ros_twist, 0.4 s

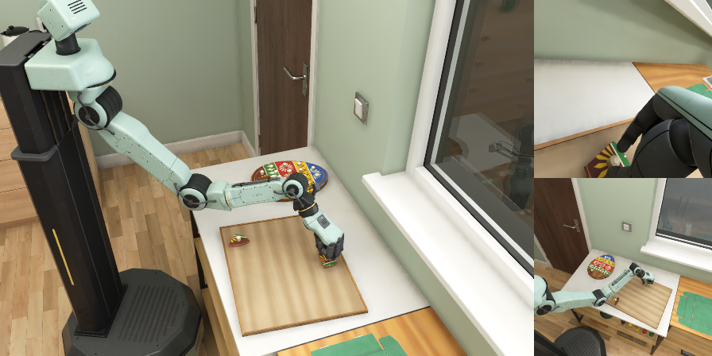R 807 -118 798, 0 0 -100, 83 -56 0, 10, tips 19 35 149, 21 77 150, 8 52 90, -13 48 79. Base. Camera 762 -1345 2025, -10 79 -60, 99 11 -2

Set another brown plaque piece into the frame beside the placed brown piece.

twist: {linear: {x: -0.001, y: 0.001, z: -0.021}, angular: {x: 0.00, y: 0.00, z: 0.00}}
gripper: {position: 0.010}
thumb: {thumb_x: 0.000, thumb_y: 0.000, thumb_z: 0.000}
index: {index_x: 0.000, index_y: 0.000, index_z: 0.000}
middle: {middle_x: 0.000, middle_y: 0.000, middle_z: 0.000}
ring: {ring_x: 0.000, ring_y: 0.000, ring_z: 0.000}
cmd_vel: {linear: {x: 0.000, y: 0.000}, angular: {z: 0.000}}
